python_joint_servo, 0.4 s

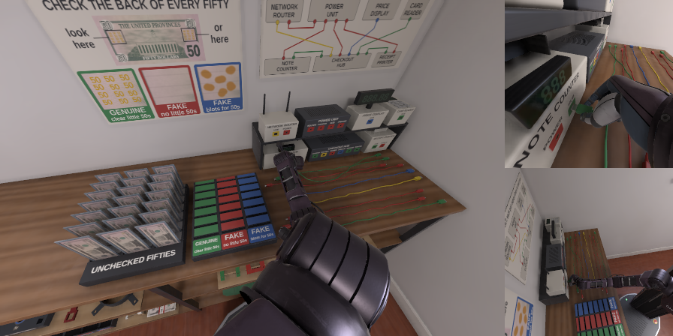R joints 6 33 39 74 -19 -70 108, 320 -675 43, 43 -40 -81, -68 -73 0, 4, tips 10 28 104, 13 50 105, 5 38 53, -8 36 47, -18 35 43. Torso joints 699. Base. Head -52 45. Camera 98 -66 623, 44 -56 -71, -79 -61 0
arm.servo_j([0.096, 0.572, 0.675, 1.291, -0.337, -1.226, 1.878])
arm.gripper.move(0.004)
arm.move_thumb(0.010, 0.028, 0.104)
arm.move_index(0.013, 0.050, 0.105)
arm.move_middle(0.005, 0.038, 0.053)
arm.move_ring(-0.008, 0.036, 0.047)
arm.move_little(-0.018, 0.035, 0.043)
torso.move(0.699)
base.move(0.000, 0.000, 0.000)
head.move(-0.908, 0.784)

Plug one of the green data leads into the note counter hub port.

arm.servo_j([0.100, 0.574, 0.673, 1.286, -0.336, -1.218, 1.879])
arm.gripper.move(0.000)
arm.move_thumb(0.015, 0.048, 0.097)
arm.move_index(0.017, 0.029, 0.096)
arm.move_ring(-0.008, 0.035, 0.048)
head.move(-0.906, 0.784)
